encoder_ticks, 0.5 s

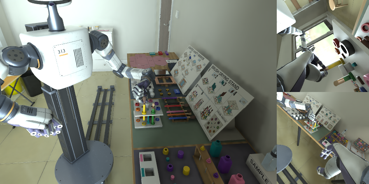R joints 40 84 -31 118 116 -72 -27, 401 -300 274, -15 9 -98, 50 87 0, 33, tips 16 23 124, 24 71 125, 6 71 125, -10 40 66, -21 39 59. L joints -11 37 5 119 109 -60 -148, 450 180 171, 83 -51 -21, 52 86 -3, 0, tips 15 -36 125, 16 -58 126, 6 -45 63, -10 -43 55, -22 -42 51. Torso joints 687. Base. Camera 912 -440 680, -54 67 -51, 78 62 -1
2504,3004,1700,3392,3367,1229,1744,33,16,23,124,24,71,125,6,71,125,-10,40,66,-21,39,59,1923,2466,2104,3401,3284,1368,363,0,15,-36,125,16,-58,126,6,-45,63,-10,-43,55,-22,-42,51,687,0,0,2048

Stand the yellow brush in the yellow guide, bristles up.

2504,3004,1700,3392,3367,1229,1744,33,16,23,124,24,71,125,6,71,125,-10,40,66,-21,39,59,1913,2446,2089,3362,3284,1362,306,0,17,-47,121,18,-46,122,6,-45,63,-10,-44,55,-21,-42,51,687,0,0,2048
